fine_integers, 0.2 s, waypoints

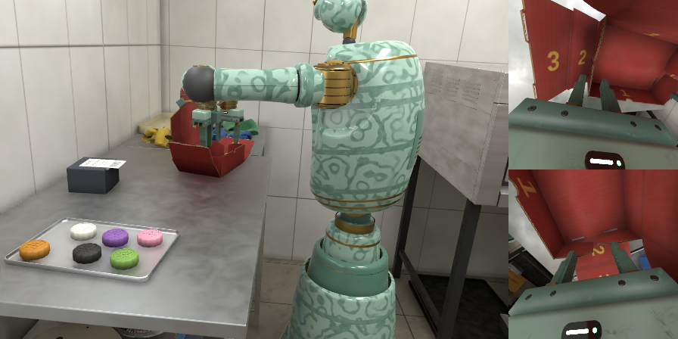R 527 -120 80, 0 1 -100, 100 4 0, 63. L 493 105 113, 2 -7 -100, 5 -100 7, 27. Base. Camera -152 1270 445, 36 -89 -30, -92 -39 5
52712,-11973,8000,-21711,-22608,-128,6306,49299,10547,11284,30747,793,324,2695,0,0,0

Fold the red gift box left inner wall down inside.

52847,-12201,6823,-21690,-22657,-4,6380,50671,11674,14597,29489,1109,4296,3772,16,23,2
